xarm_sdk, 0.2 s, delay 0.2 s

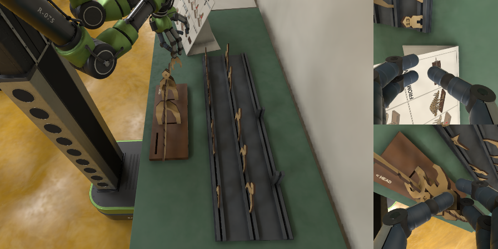R 348 137 225, 26 -37 -89, 71 -55 43, 0, tips 0 12 134, 12 32 147, -12 22 151. L 375 411 137, 50 1 -87, -87 -1 -50, 11, tips 0 -1 140, 12 -29 147, -12 -29 147. Base. Camera 451 -653 810, -6 59 -80, 100 0 -7
right.set_servo_cartesian([348.2, 136.7, 225.0, 154.1, 7.1, 49.0])
right.set_gripper_position(0)
right.move_thumb(0.0, 11.8, 134.4)
right.move_index(11.5, 32.4, 146.7)
right.move_middle(-11.5, 21.8, 150.6)
left.set_servo_cartesian([375.1, 411.0, 136.8, -150.3, 0.1, -89.5])
left.set_gripper_position(75)
left.move_thumb(0.0, -1.1, 140.3)
left.move_index(11.5, -29.3, 146.7)
left.move_middle(-11.5, -29.2, 146.6)
base.move(0.0, 0.0, 0.0)

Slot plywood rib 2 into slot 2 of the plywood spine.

right.set_servo_cartesian([316.3, 143.9, 183.8, 155.6, 12.2, 34.7])
right.set_gripper_position(2)
right.move_thumb(0.0, 17.1, 130.6)
right.move_index(11.5, 32.7, 146.9)
right.move_middle(-11.5, 9.3, 147.2)
left.set_servo_cartesian([375.0, 410.6, 137.0, -150.3, 0.2, -89.5])
left.move_thumb(0.0, -1.2, 140.3)
left.move_index(11.5, -29.2, 147.0)
left.move_middle(-11.5, -29.6, 147.0)
base.move(0.0, -0.1, 0.0)
